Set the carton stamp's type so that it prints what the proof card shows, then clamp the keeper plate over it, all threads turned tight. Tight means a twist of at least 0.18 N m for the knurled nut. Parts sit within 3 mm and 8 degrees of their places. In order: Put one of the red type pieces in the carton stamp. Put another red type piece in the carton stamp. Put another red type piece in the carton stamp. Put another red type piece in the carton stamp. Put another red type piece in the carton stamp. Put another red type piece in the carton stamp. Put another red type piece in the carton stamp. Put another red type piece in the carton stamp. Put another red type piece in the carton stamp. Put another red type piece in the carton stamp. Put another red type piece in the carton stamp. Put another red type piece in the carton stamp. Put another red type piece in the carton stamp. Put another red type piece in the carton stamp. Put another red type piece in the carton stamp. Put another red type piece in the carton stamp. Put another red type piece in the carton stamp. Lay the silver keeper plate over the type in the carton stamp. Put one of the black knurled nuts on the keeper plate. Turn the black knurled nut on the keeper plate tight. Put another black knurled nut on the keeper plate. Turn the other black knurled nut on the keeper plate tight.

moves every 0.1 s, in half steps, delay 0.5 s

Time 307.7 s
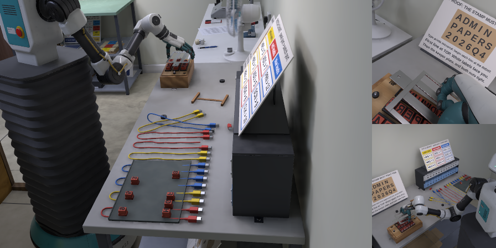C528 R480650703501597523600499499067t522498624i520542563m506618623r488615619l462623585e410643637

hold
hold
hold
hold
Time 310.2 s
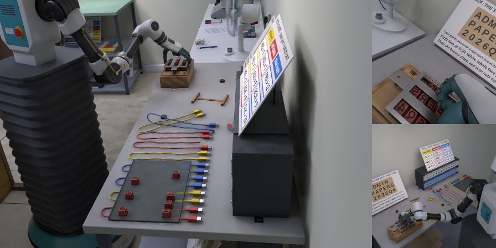C528 R477659708497598519600501507067t522498624i520542563m506618623r488615619l462623585e406644641

hold
hold
R497500500
R497504500
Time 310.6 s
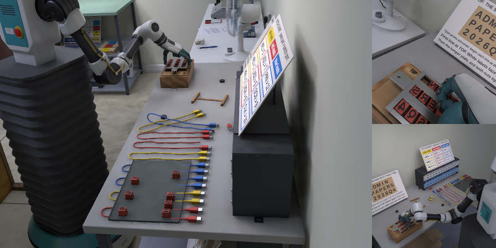C528 R477661708498598518600501507067t522498624i520542563m506618623r488615619l462623585e405644641

R497506500
R497504500
hold
hold
hold
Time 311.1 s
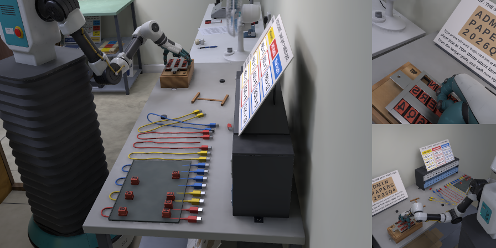C528 R477661708498598519600501507067t522498624i520542563m506618623r488615619l462623585e405644640

Rt494493500m500512495r498513493
Rt494495500m501513494
Rt494497500m501513493r497513493
R498498499t497489496m500508496r499509494
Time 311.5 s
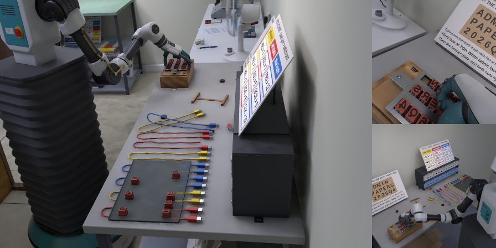C528 R477663708498598518600501507067t522498624i520542563m506618623r488615619l462623585e405645640

Rt498491497m499503499r499504498
Rt499495499m498501501r500501500
Rt500502501r500498501
Rt500502501m499499501
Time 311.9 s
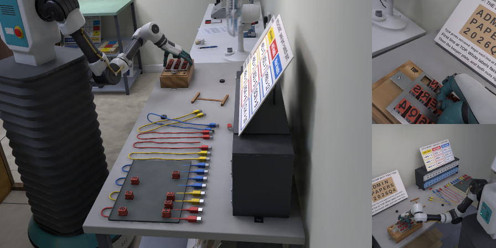C528 R477662708498598519600501507078t516494624i520542563m506631618r486627612l462623585e405645640

Rt500502501
hold
hold
R497474500
